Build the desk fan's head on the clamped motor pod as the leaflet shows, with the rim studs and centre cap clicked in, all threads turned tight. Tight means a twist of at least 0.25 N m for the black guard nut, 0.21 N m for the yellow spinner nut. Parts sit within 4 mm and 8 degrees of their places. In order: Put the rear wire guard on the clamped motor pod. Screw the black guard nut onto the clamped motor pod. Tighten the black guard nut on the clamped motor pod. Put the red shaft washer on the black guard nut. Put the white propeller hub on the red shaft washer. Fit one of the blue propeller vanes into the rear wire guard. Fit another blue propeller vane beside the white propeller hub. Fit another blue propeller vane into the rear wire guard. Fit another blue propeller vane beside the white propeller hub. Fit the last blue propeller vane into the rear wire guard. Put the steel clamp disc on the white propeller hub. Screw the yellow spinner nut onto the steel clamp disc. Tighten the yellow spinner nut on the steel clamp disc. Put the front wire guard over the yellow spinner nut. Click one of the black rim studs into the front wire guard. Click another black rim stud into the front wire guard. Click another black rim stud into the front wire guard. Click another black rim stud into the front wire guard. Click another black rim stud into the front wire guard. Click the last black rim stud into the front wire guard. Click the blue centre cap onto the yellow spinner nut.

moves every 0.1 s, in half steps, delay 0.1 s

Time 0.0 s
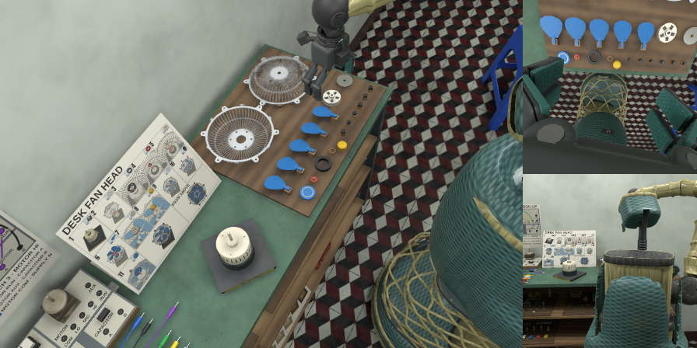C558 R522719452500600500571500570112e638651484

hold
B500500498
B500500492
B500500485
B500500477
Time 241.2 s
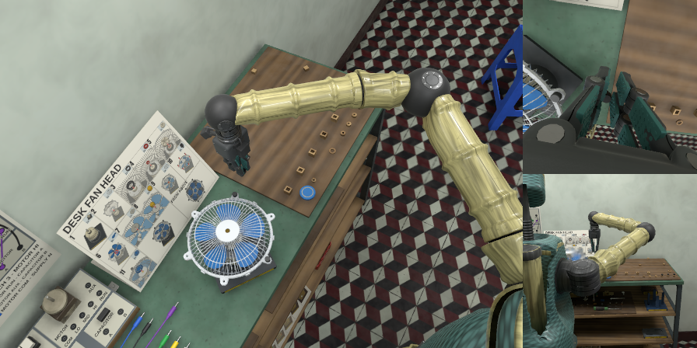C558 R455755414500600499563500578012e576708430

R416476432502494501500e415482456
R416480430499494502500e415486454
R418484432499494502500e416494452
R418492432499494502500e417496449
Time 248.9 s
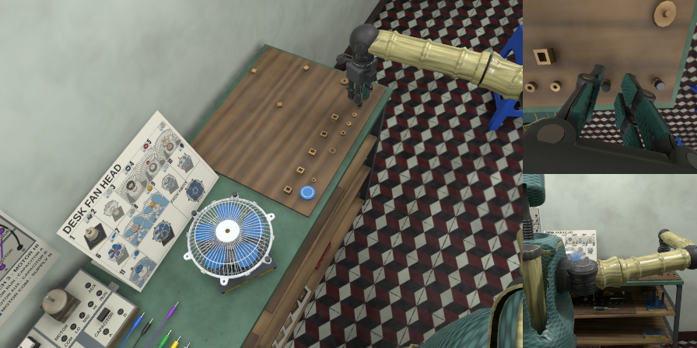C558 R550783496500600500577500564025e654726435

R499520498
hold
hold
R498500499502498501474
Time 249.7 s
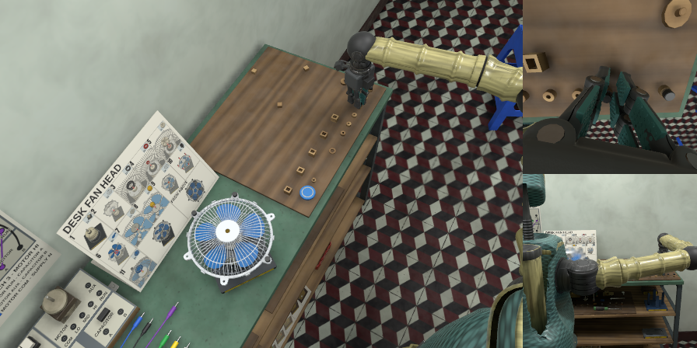C558 R549788496500600500577500564012e654727435

hold
R499486498
R499474498
R493470490500498500500
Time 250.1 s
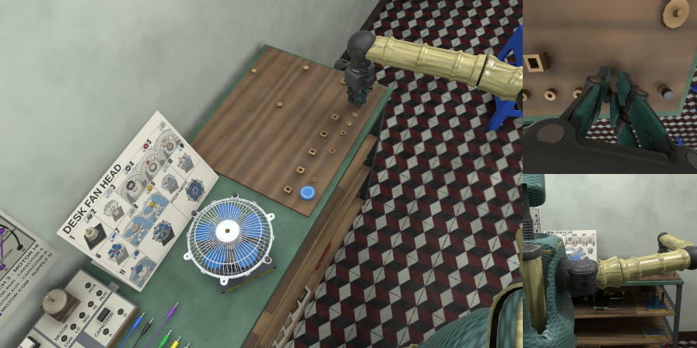C558 R549787496500600500577500564012e654727435

R481476480500496500500
R464478460500490500500e489498503
R447476441500484500500e477498506
R433472428500482500500e471490506
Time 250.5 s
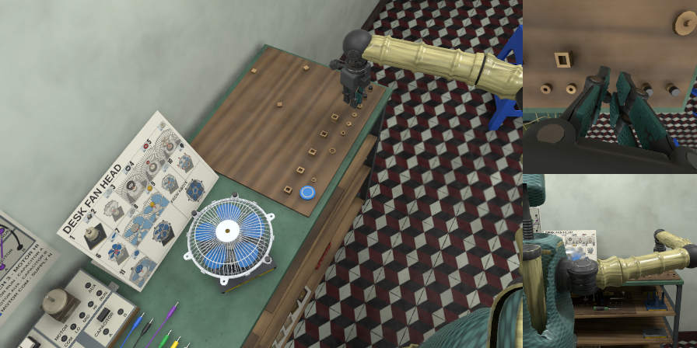C558 R545782491500600500574500567012e652725436

R427468422498480499500e462488508
R428468420498480499500e458486508
R428470420500480500500e456486508
R427470422500480500500e452482507
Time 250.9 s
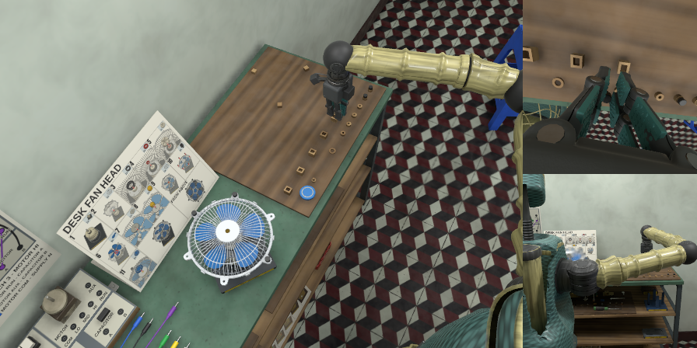C558 R528775472500600500562499578012e645723437

R427470422498478499500e446484507
R427470422498478501500e448486506
R428470420499480502500e444484505
R429470421500480500500e439480503
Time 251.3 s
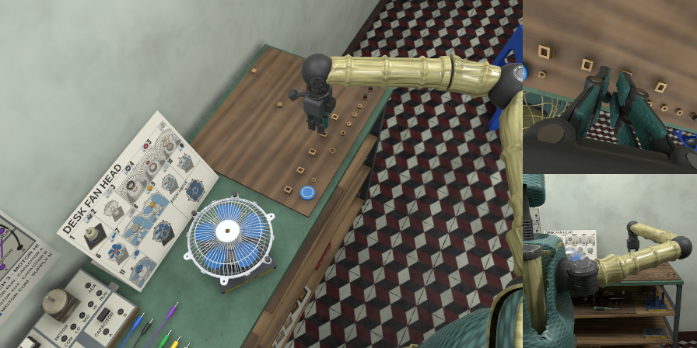C558 R513769455500600500549500587012e634719439

R428470420500480500500e435482502
R427470422500480500500e434480499
R427472422498480499500e428482498
R429470423498480499500e426482495
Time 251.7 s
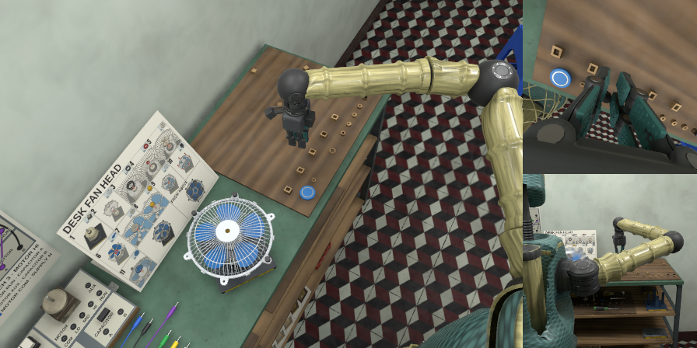C558 R497763438501600501535499594012e619715439

R429470421499480502500e425482493
R429470421499480502500e426484491
R429470423500480500500e425478486
R427472422500478500500e420478483
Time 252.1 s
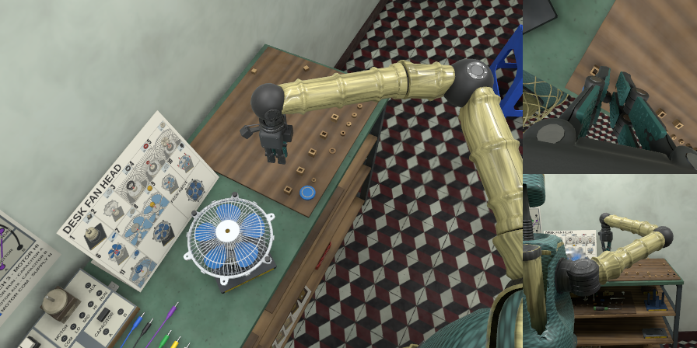C558 R482756421500600500521500598012e603711437

R428470420499478502500e418482480
R428470420499480502500e421480477
R428472420500480500500e416484473
R429474421500480500500e417484469
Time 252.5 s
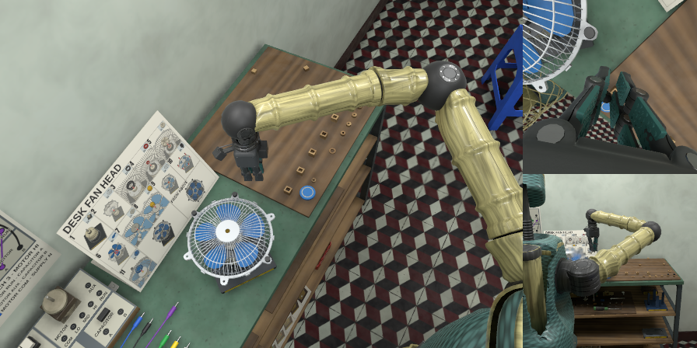C558 R468751406500600500506500600012e585706433

R428476420500480500500e418484466
R428480420499480502500e417486463
R428484420499478502500e418486459
R428490420500478500500e417490455
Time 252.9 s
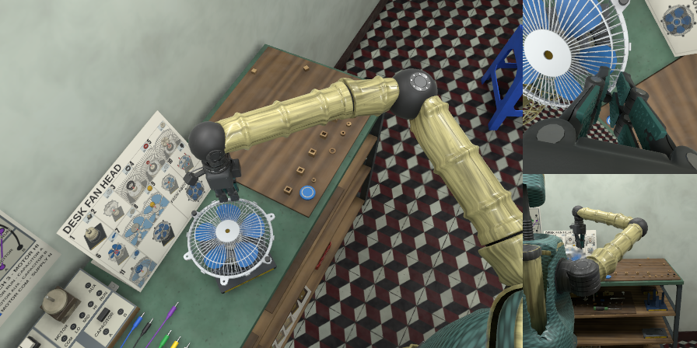C558 R451745386501600500489500599012e567703425

R428494420500480500500e418498453
R426496418499480502500e417498449
R428500418499478502500e423502448
R433502424499480502500e428502448
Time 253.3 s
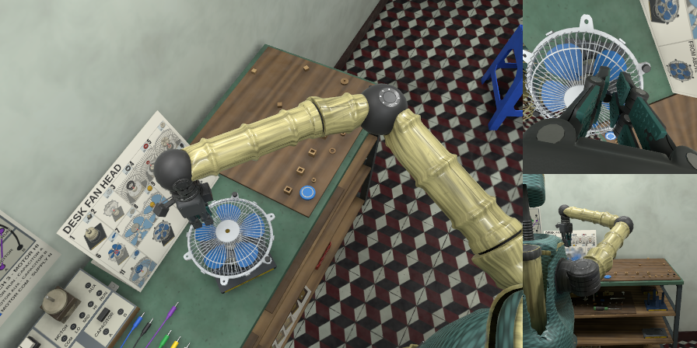C558 R435744369501600500473500596012e548701414

R437508431499482502500e434506449
R445520440501484502500e443510454
R453532449501486502500e451516461
R467538463500490500500e464520473
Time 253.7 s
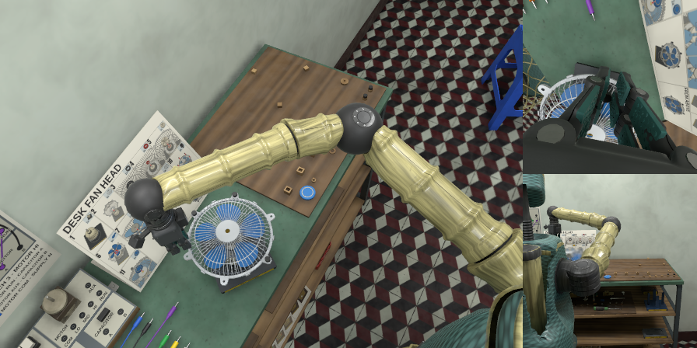C558 R422747354501600500460500592012e533702403

R481536480e483520489
R494522492499498502500
hold
hold
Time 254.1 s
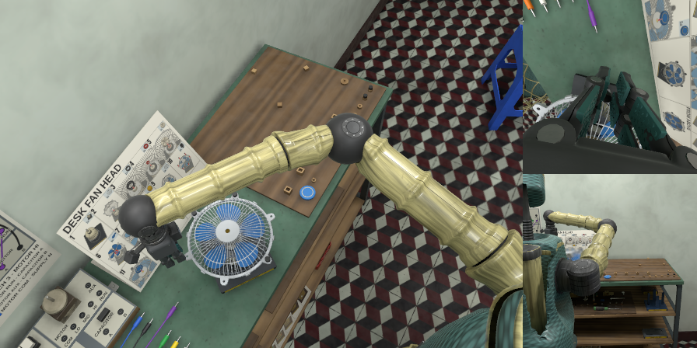C558 R418753350501600500457500590012e528706399

R500500500
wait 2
R500500500
hold
R502502501
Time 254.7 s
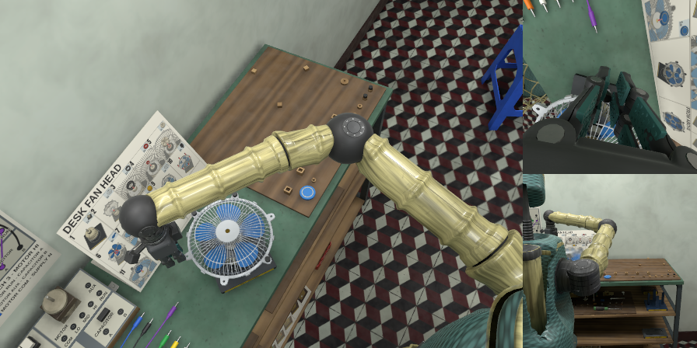C558 R418753350500600500457500590012e528706399

R502500501
hold
hold
R502502501
R505502504
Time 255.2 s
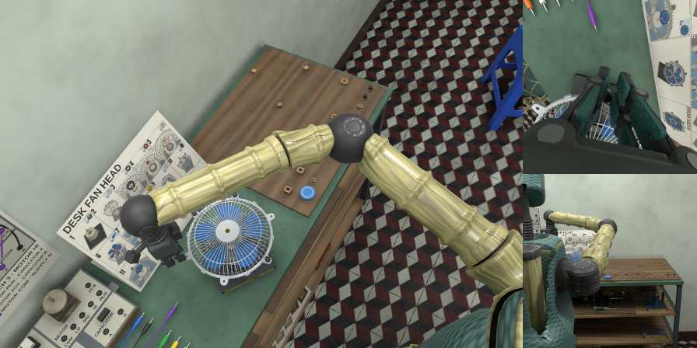C558 R418753350500600500457500590012e528706399

R509502505
R511502505
R511504505
R507504504
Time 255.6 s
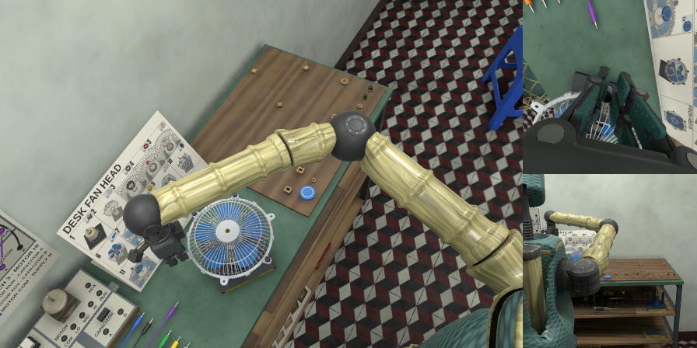C558 R420754351500600500457500590012e530706401

R504506501
R501510498
R499510498
R500510500
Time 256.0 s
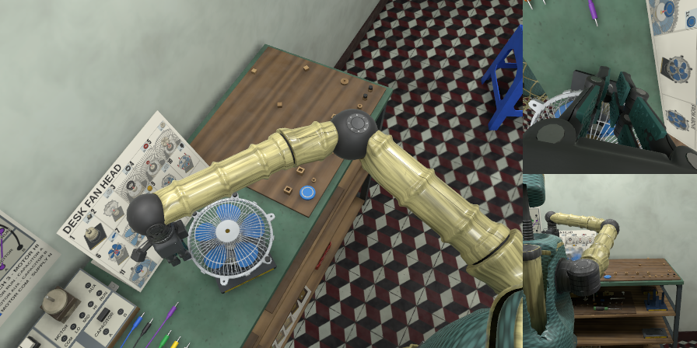C558 R421755352500600500457500590012e531707402

R500512500
R500510500
R500510500e499510502
R500510500e498512501
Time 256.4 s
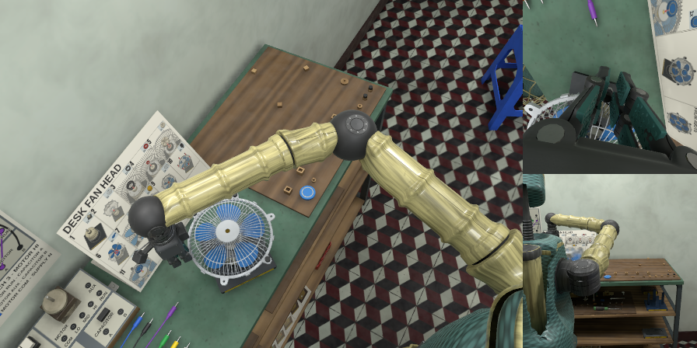C558 R421758352500600500457500590012e530707402

R500514500e499510502
R500516500
hold
hold
